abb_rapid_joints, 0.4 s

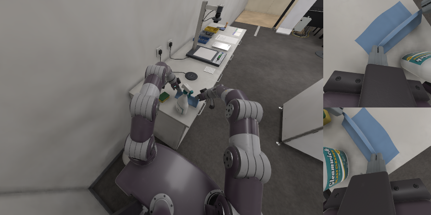R joints -22 61 0 64 -139 -33 108, 615 127 87, 26 50 -83, 89 -45 1, 2. L joints 21 43 30 56 41 49 -98, 609 281 85, 34 -40 -85, -76 -65 0, 2. Torso joints 711. Camera 4 43 726, 48 33 -81, 57 -82 0
T_ROB_R: MoveAbsJ [-22.4,61.2,0.5,64.3,-138.7,-33.4,108.2], vmax, fine, tool0;
T_ROB_R: g_MoveTo 1.6;
T_ROB_L: MoveAbsJ [21.0,42.6,29.6,55.9,41.4,48.6,-97.7], vmax, fine, tool0;
T_ROB_L: g_MoveTo 1.7;
Set_torso [710.6];

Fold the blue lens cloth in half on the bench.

T_ROB_R: MoveAbsJ [-21.7,65.7,6.0,59.7,-117.2,-21.8,96.0], vmax, fine, tool0;
T_ROB_R: g_MoveTo 0.0;
T_ROB_L: MoveAbsJ [20.5,53.9,27.2,47.0,46.4,45.7,-97.0], vmax, fine, tool0;
T_ROB_L: g_MoveTo 0.0;
